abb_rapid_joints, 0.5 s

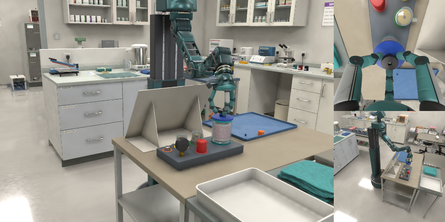R joints 7 47 72 -8 -79 -169, 663 -85 181, 0 -1 -100, -95 33 0, 38, tips 0 -26 153, 24 14 153, -24 14 153. Torso joints 740. Base. Camera 1678 -803 508, -88 40 -26, 41 91 1
MoveAbsJ [6.6,46.8,72.0,-8.3,-79.5,-169.2], vmax, fine, tool0;
g_MoveTo 38.2;
Set_thumb [0.0,-26.4,152.7];
Set_index [24.0,13.9,152.8];
Set_middle [-24.3,14.0,152.6];
Set_torso [739.8];
Set_base [0.0,0.0,0.0];

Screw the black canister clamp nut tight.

MoveAbsJ [2.1,53.8,57.0,-34.6,-89.6,-124.6], vmax, fine, tool0;
g_MoveTo 18.8;
Set_thumb [0.0,-15.9,149.2];
Set_index [10.8,6.2,147.3];
Set_middle [-11.8,6.7,147.5];
